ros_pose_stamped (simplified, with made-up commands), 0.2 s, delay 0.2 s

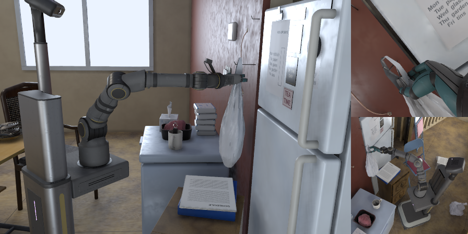R 520 -426 1291, 95 30 -7, 30 -95 0, 18, tips 13 22 105, 19 51 105, 4 54 104. Camera -647 -1139 1465, 71 66 -25, 68 -73 1
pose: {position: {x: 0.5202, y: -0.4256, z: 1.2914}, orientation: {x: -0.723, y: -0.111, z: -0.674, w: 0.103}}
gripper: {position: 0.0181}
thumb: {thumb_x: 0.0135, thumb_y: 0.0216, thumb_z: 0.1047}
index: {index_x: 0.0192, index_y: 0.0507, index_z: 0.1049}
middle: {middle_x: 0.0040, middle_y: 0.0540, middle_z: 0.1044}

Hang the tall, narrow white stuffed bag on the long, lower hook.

pose: {position: {x: 0.5219, y: -0.4266, z: 1.2693}, orientation: {x: -0.723, y: -0.110, z: -0.674, w: 0.103}}
gripper: {position: 0.0037}
thumb: {thumb_x: 0.0198, thumb_y: 0.0547, thumb_z: 0.0905}
index: {index_x: 0.0167, index_y: 0.0311, index_z: 0.0959}
middle: {middle_x: 0.0034, middle_y: 0.0455, middle_z: 0.1014}
